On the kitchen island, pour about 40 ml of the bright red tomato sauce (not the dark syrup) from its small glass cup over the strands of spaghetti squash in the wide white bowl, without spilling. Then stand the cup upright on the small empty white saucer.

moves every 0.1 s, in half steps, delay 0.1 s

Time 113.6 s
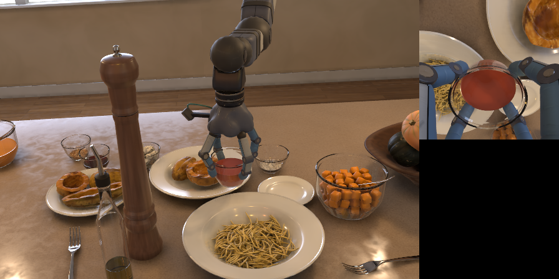C527 R503632471500600500587500549073t500453646i546500646m500542646r457500646e520577536

hold
hold
Ri476497494m500477493
hold
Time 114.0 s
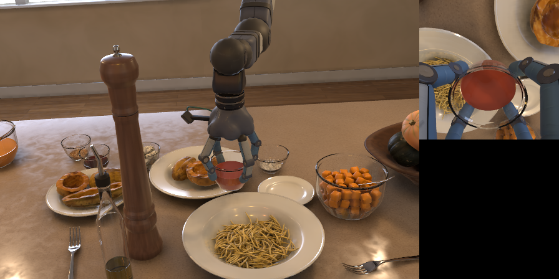C527 R503632468500600500586500550073t500453646i546500646m500542646r457500646e519577532

hold
R501498488498500501500
R502498474494498501500
R505498448484496504500
R508500428476494506500
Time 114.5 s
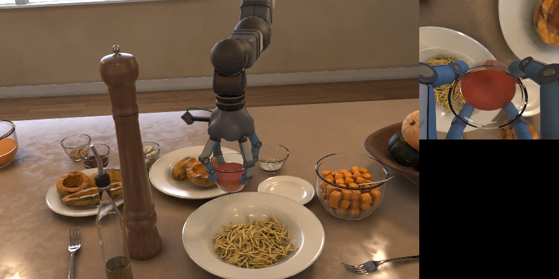C527 R503632465500600498586501551073t500453646i546499646m500542646r457500646e520576531

R510498416470494507500
R512500415465494507500
R513500417463494508500
R515502420463494508500
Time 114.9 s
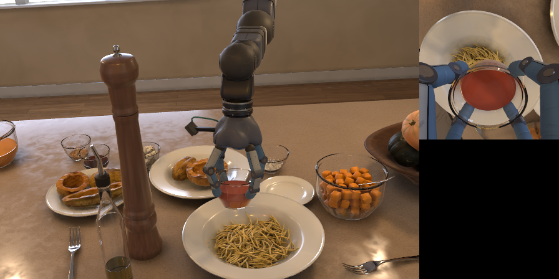C527 R505632449495598478584516553073t500453646i546499646m500542646r457500646e521572528

R515500425463496508500t500519496i474501493m500475492r526500492
R514502432463496508500
R512502444465496507500
R510502463469498505500
